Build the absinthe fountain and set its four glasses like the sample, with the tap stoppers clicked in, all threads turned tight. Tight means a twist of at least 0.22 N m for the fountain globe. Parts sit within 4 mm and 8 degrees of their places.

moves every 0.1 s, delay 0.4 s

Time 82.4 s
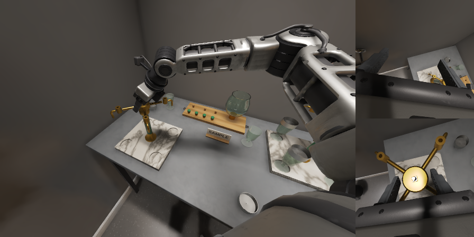C543 R467574344448582526545500589067e566523320 L409497311458571557580500560110e395485224 E480543

R528499544500505500500
R529509545500505500500
R528518542500505499500
R528525538500505499500
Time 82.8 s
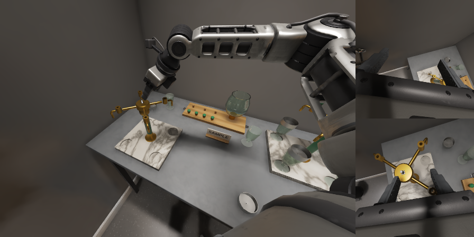C543 R478564351449581528548500588067e575519318 L409497311458571557580500560110e395485224 E480543

R528531533500505499500
R529536528499505498500e506513499
R529539522499504498500e506514499
R529540518499504498500e506515499
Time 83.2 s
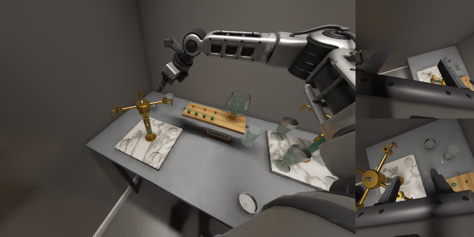C543 R490569369451582531554500584067e580524317 L409497311458571557580500560110e395485224 E480543

R531542516499504498500e507516498
R531541515499503498500
R532541514499503498500
R533540514498503498500
